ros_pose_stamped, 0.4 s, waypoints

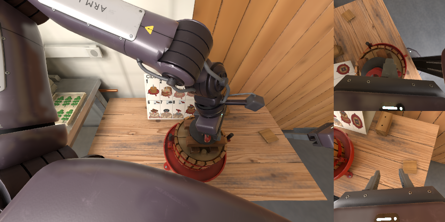R 468 -435 944, 38 32 -87, 64 -77 0, 50. L 306 -93 1045, -9 -44 -89, -98 22 0, 0. Base. Camera 124 17 1382, 56 17 -81, 29 -96 0
right_pose: {position: {x: 0.4685, y: -0.4346, z: 0.9443}, orientation: {x: -0.909, y: -0.331, z: -0.239, w: 0.089}}
right_gripper: {position: 0.0498}
left_pose: {position: {x: 0.3057, y: -0.0934, z: 1.0452}, orientation: {x: 0.609, y: -0.759, z: 0.146, w: 0.179}}
left_gripper: {position: 0.0000}
base: {forward: 0.0000, left: 0.0000, turn_left: 0.000}

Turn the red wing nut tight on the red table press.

right_pose: {position: {x: 0.4685, y: -0.4336, z: 0.9447}, orientation: {x: -0.909, y: -0.330, z: -0.238, w: 0.088}}
left_pose: {position: {x: 0.3157, y: -0.0221, z: 1.0441}, orientation: {x: 0.609, y: -0.759, z: 0.145, w: 0.181}}
base: {forward: -0.0001, left: -0.0001, turn_left: 0.000}
